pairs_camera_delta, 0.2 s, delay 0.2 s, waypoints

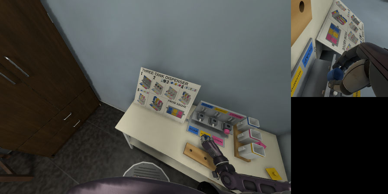R 365 246 611, 46 -32 83, -78 -60 19, 19, tips 13 22 105, 21 54 105, 5 55 105, -9 36 47, -18 35 42. Base. Head 7 52. Camera 729, 0 -61 -79

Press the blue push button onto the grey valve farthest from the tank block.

position x=-29 y=-46 z=+21 rotation rx=+10.8 ry=+7.9 rz=-13.1 grip=-14 thumb thumb_x=+2 thumb_y=+17 thumb_z=-5 index index_x=-2 index_y=-8 index_z=-3 middle middle_x=+0 middle_y=-7 middle_z=-3 ring ring_x=+1 ring_y=-1 ring_z=+0 little little_x=+0 little_y=+0 little_z=+0 | base forward=+0 left=+0 turn_left=+0.0
